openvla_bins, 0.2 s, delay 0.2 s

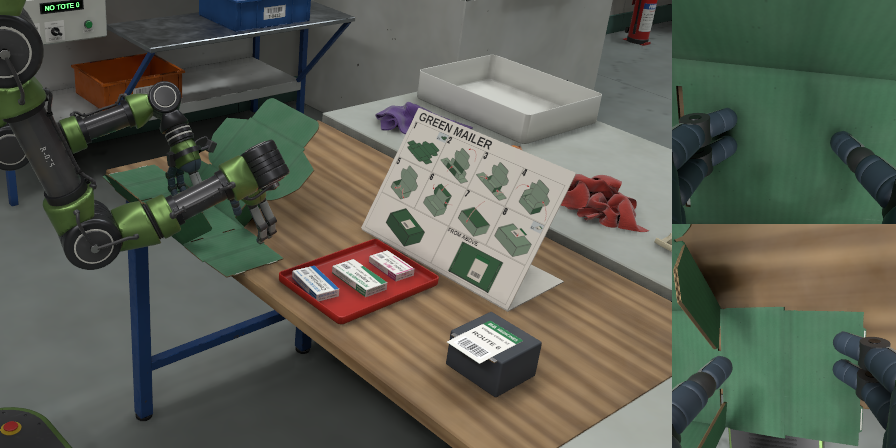R -178 -3 1918, 1 66 75, 66 56 -51, 76, tips 0 -48 145, 12 45 147, -12 45 147. L -339 -56 2106, 0 85 53, 62 41 -66, 70, tips 0 44 145, 12 -43 146, -12 -43 147. Base. Camera 1748, 7 -88 -46

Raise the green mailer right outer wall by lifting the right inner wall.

116 134 113 110 128 76 148 128 128 128 128 128 128 128 128 128 128 128 128 128 128 128 141 128 128 128 128 128 128 128 128 128 128 128 128
